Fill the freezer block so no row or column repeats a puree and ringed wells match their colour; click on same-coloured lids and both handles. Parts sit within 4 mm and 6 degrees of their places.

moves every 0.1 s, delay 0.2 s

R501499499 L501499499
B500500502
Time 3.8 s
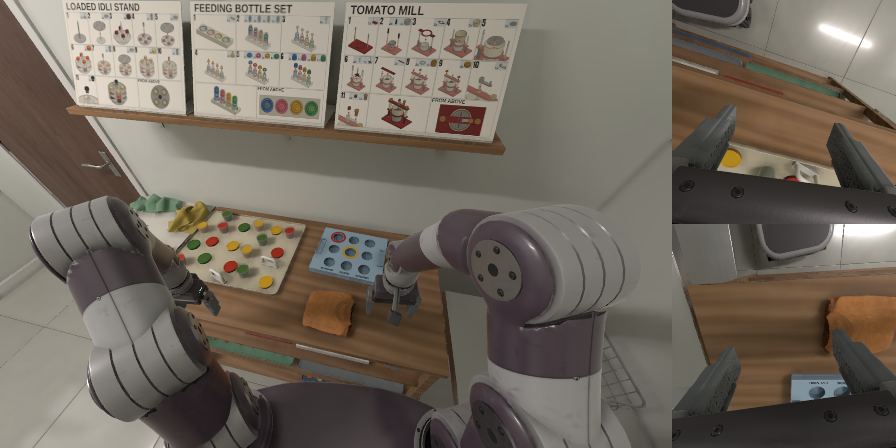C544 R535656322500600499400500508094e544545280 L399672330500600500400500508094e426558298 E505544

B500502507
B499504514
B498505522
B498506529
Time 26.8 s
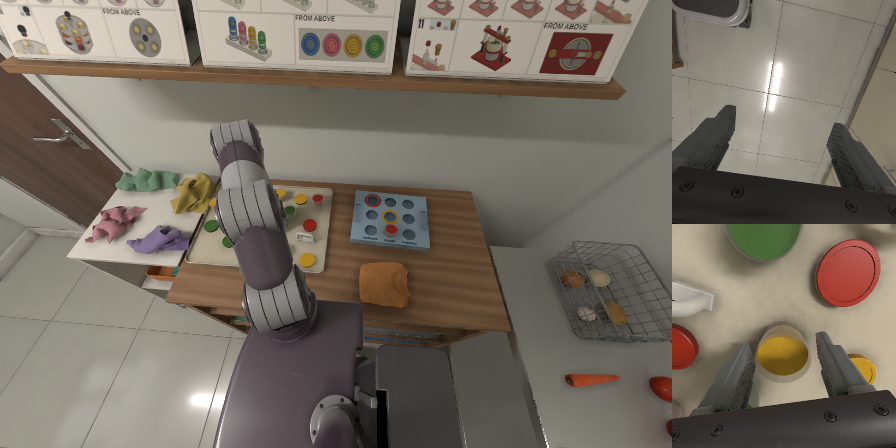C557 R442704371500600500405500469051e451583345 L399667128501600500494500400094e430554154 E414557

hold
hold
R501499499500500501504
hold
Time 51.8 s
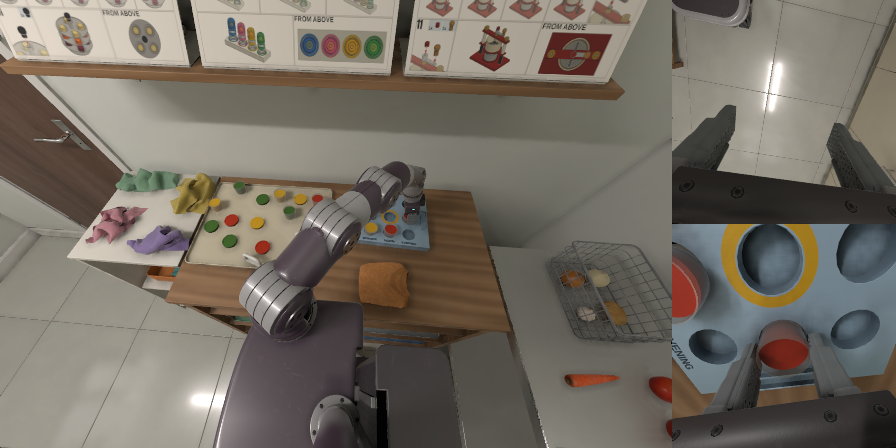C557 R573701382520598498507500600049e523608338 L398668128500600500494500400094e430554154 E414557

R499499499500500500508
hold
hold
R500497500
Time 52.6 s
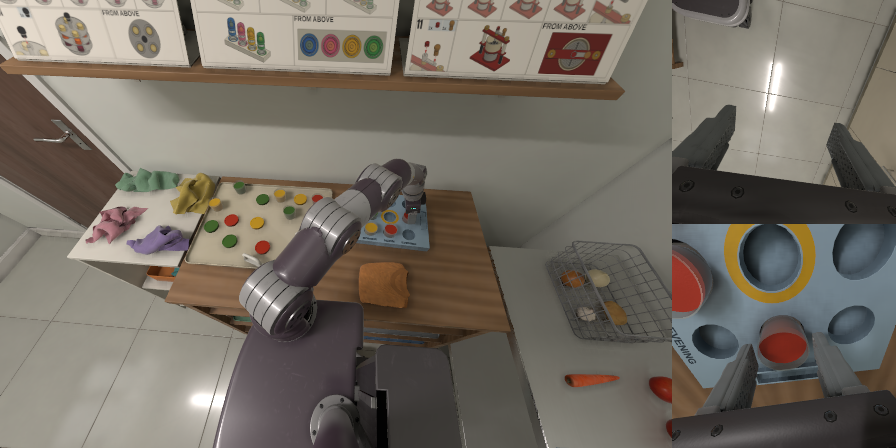C557 R573697382520598498507500600057e523606338 L398668128500600500494500400094e429554154 E414557

R457488502500482500500
R455494503499481500500
R455498503499481501500
R456500502499481501500e481480504 Le500501500
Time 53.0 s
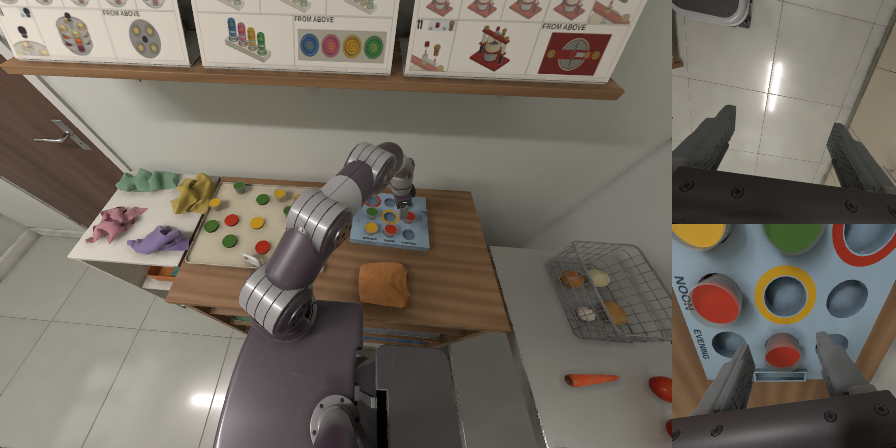C557 R557690383521598504482500598064e514589338 L398668128500600500494500400094e430554154 E414557

R456500502500481501500
R455500503500481501500
R455500502500481500500
R455500502500481500500
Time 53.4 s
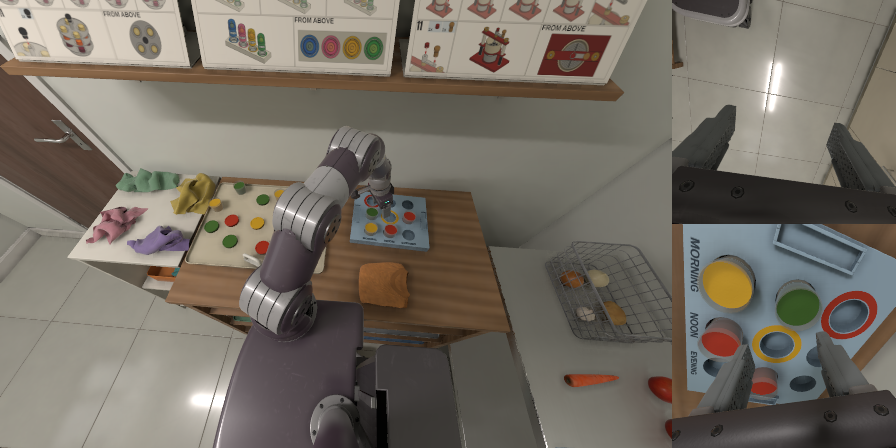C557 R539691384518598509456500590064e506581339 L398668128500600500494500400094e430554154 E414557

R455499502500481501500
R455500502499481501500
R455500503499481501500
R455500503500481501500
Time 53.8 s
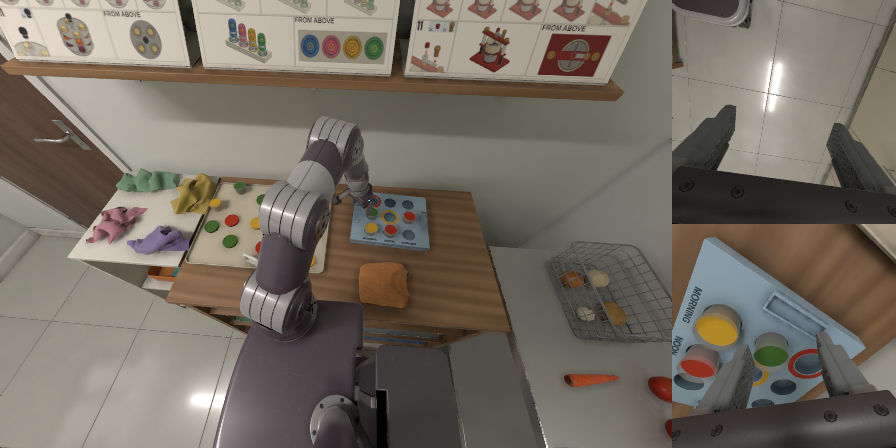C557 R522690385516598513436500576064e499578340 L399668128500600500494500400094e430554154 E414557

R456500502500481501500
R455500502500480500500
R455500502500481500500
R454500501500481501500
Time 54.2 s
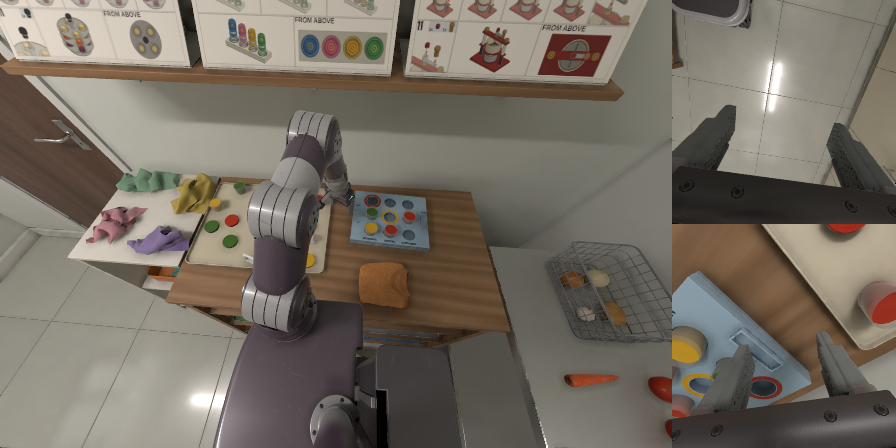C557 R504691386512598516417501556064e489575341 L399668128500600500494500400094e430554154 E414557

R455500502500481501500
R455500502500481501500
R455500502500481501500
R455500502500480501500
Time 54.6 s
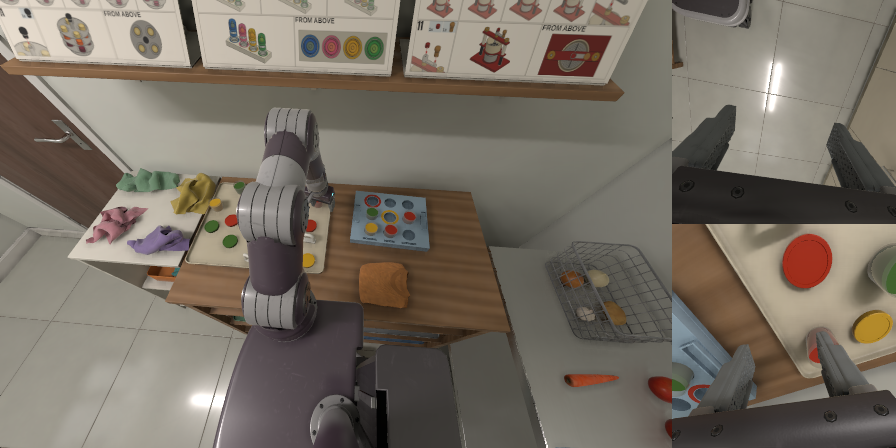C557 R483691388506598519404501527064e477574342 L399668128500600500494500400094e430554154 E414557

R455500501500480500500
R456500501500481500500
R460500501500483501500
R465500501500486501500
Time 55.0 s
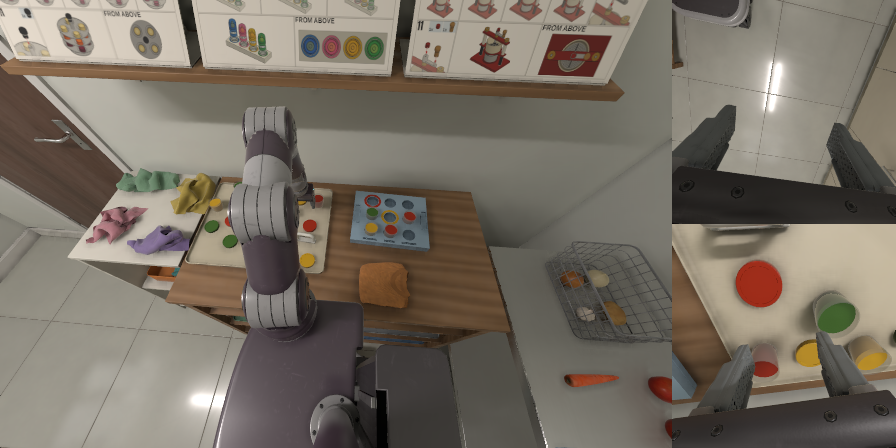C557 R467691388501598520400501502064e469574342 L399668128500600500494500400094e430554154 E414557

R475502501500490501500
R484504500500493501500
R492503500500496501500
hold
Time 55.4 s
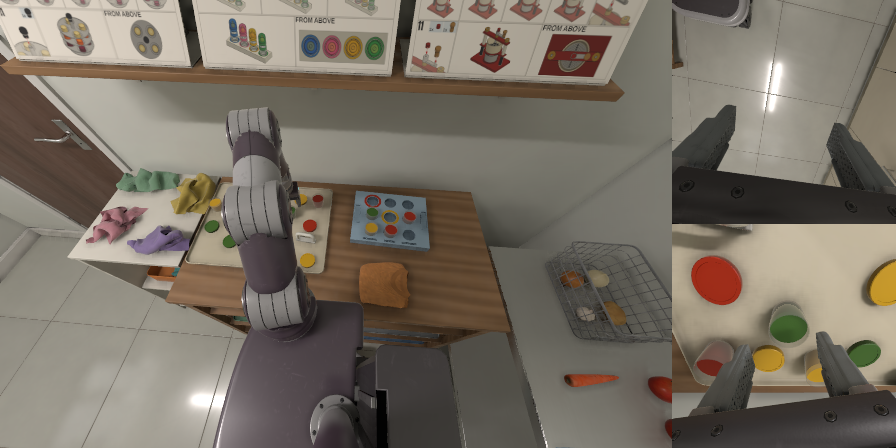C557 R453692389497598520401500483064e461575343 L399668128501600500494500400094e430554154 E414557

hold
R501499499500500500500
hold
hold
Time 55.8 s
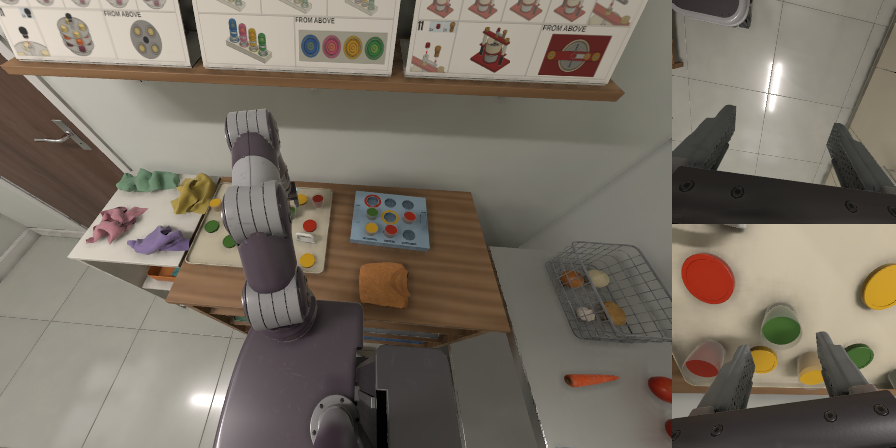C557 R453692389496598520402500482064e461576343 L399668128500600500494500400094e430554154 E414557

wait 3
R502499500
hold
R501499499
hold
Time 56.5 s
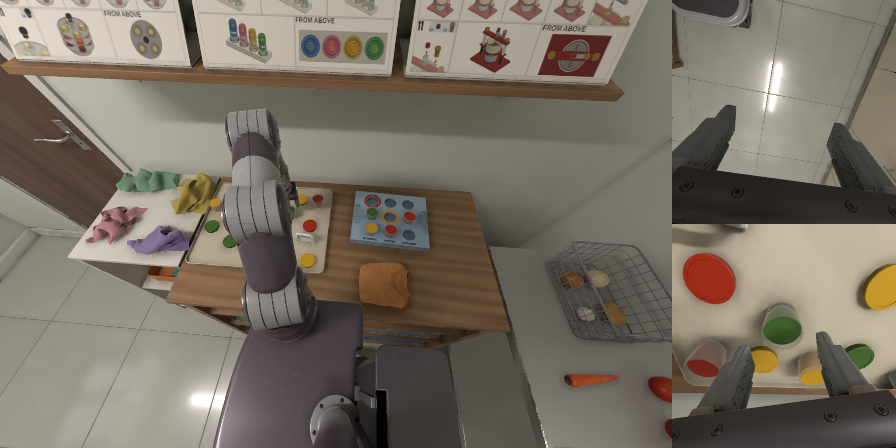C557 R453692389496598520402500482064e461576343 L399668128500600500494500400094e430554154 E414557

hold
R500511501
R500523502
R500528503
R500524504
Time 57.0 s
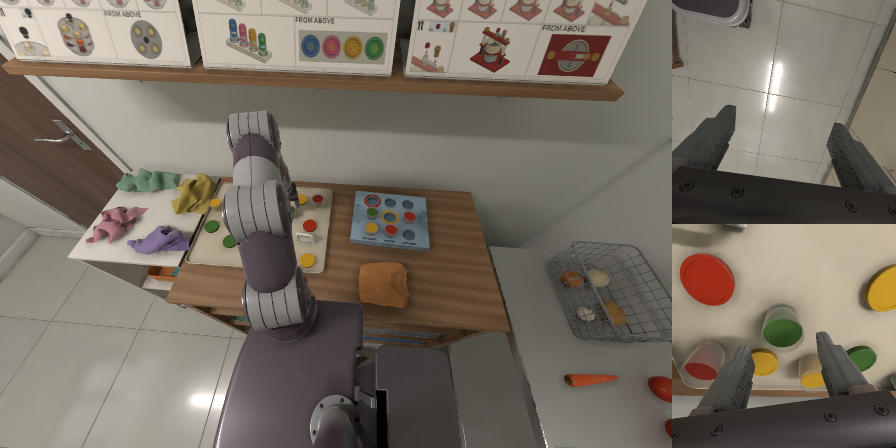C557 R453697390496598519402500482064e461580345 L399668128500600500494500400094e430554154 E414557

R500515503
R500506501501500500478
hold
R501498499500500500500
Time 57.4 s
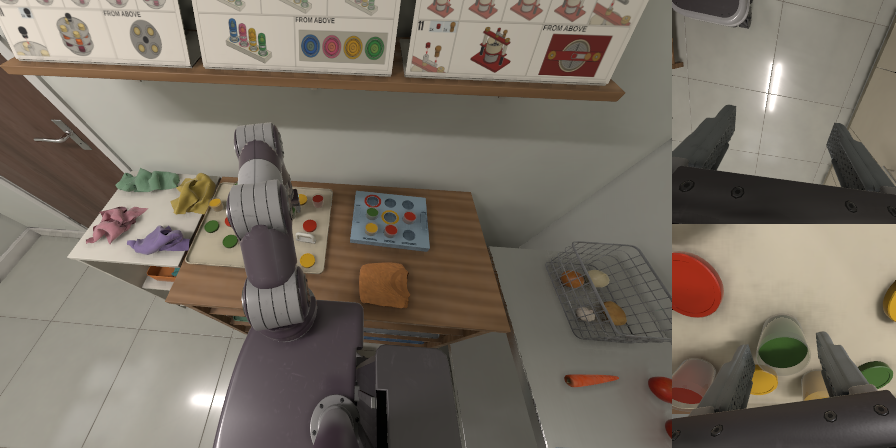C557 R453704391496598519402500482063e460586347 L399668128501600500494500400094e430554154 E414557

R501498499
hold
hold
R500484499
R503468499
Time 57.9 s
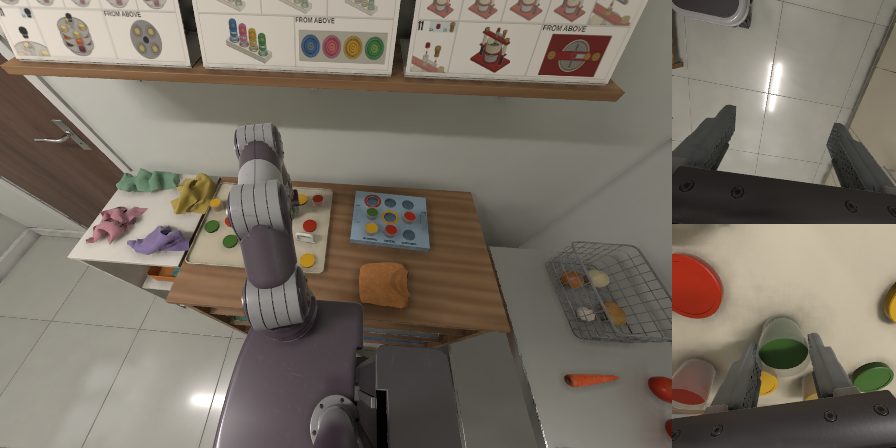C557 R453704391497598519402500482049e460586348 L399668128501600500494500400094e430554154 E414557

R514459500500503500500
R528460502500506500500
R543470504499509500500
R553482506499511500500
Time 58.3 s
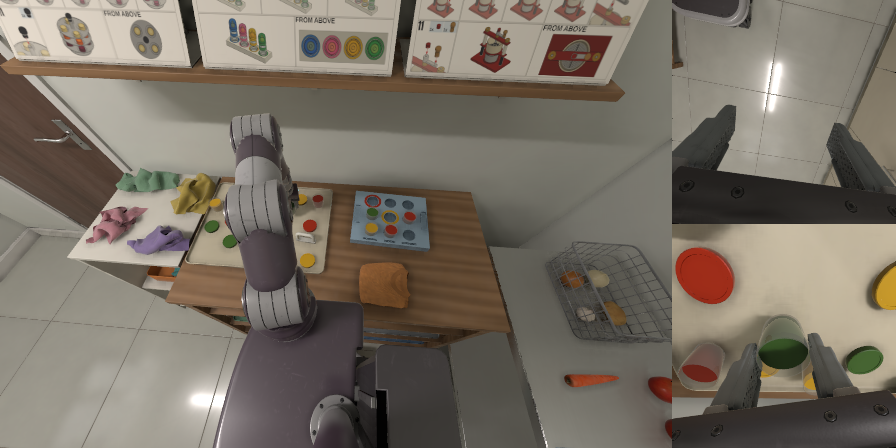C557 R455694391497598520401500483049e462577344 L399668128501600500494500400094e430554154 E414557

R558492507500513500500
R559497506500513499500
R560499505500513499500
R560498506500513499500
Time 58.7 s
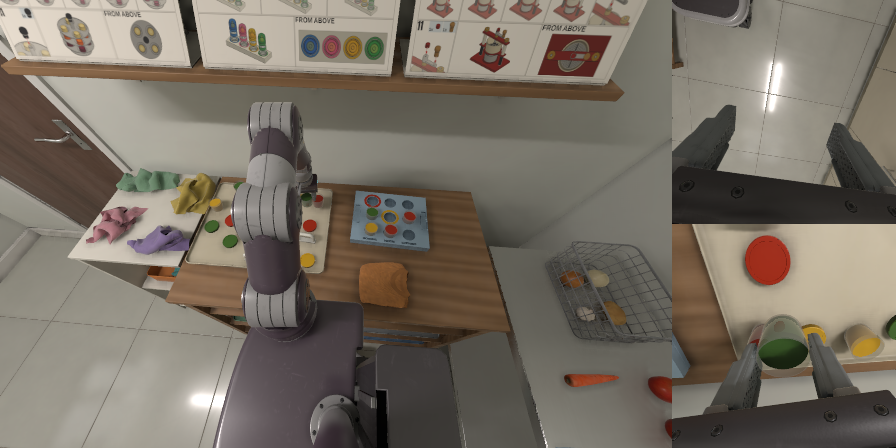C557 R475685393499598520400499498049e474571342 L399668128500600500494500400094e430554154 E414557

R559498506500513499500
R559499506500513499500
R559499505501512499500
R560499505501512499500
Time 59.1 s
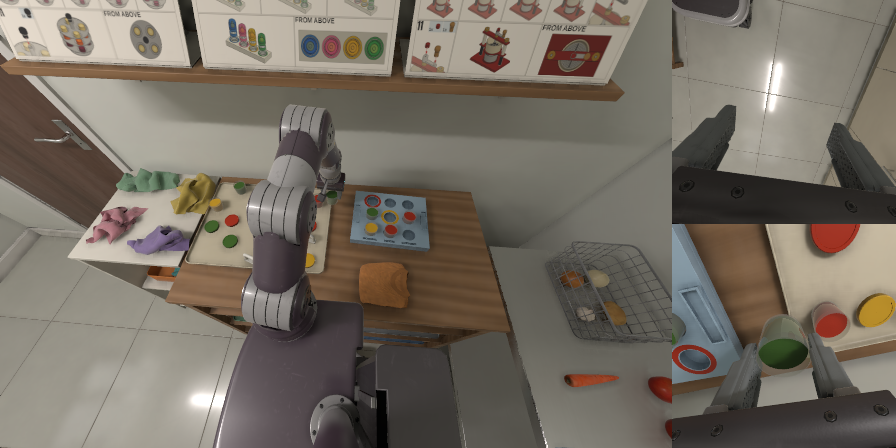C557 R502685396503598519402499519049e491575343 L399668128500600500494500400094e430554154 E414557

R559499505500513499500
R558499505500513499500
R558499506500513499500
R558499505501513499500
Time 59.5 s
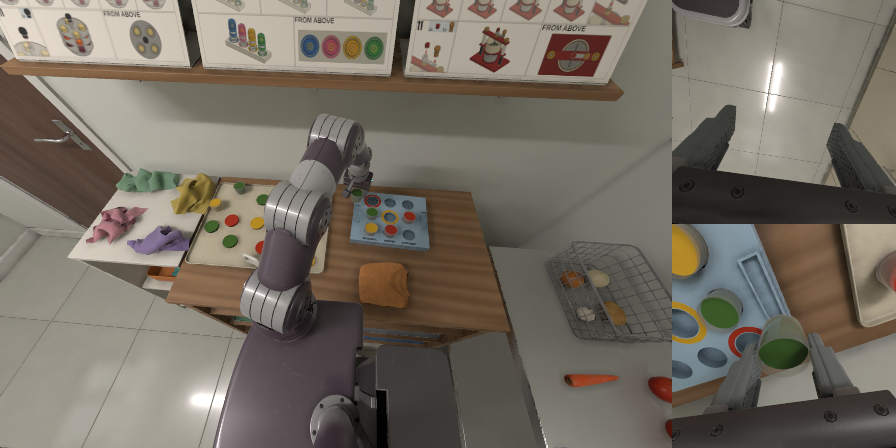C557 R523685399506598518406500534049e500579343 L399668128500600500494500400094e430554154 E414557

R553499504501511499500
R545500504501510499500
R532503503500507499500
R520506501500504499500
